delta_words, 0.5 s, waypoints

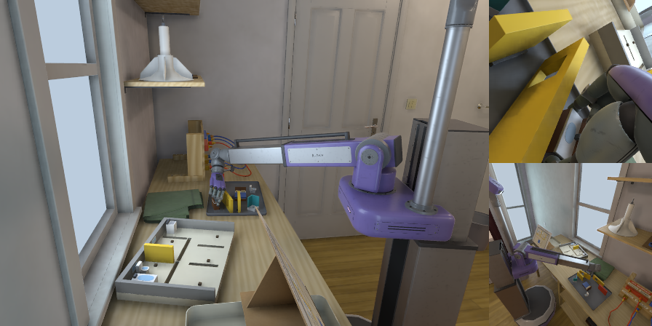R -126 632 1364, -25 97 -8, 30 0 -95, 32, tips 15 11 122, 15 80 123, 6 36 87, -9 31 78, -18 32 71. Base. Camera 1471, 0 30 95, 100 -1 0

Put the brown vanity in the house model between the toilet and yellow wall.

R left 1 up 1 tipaway 0 close 17t500505500i500494500m500498495r501499495l502499496 B500500500
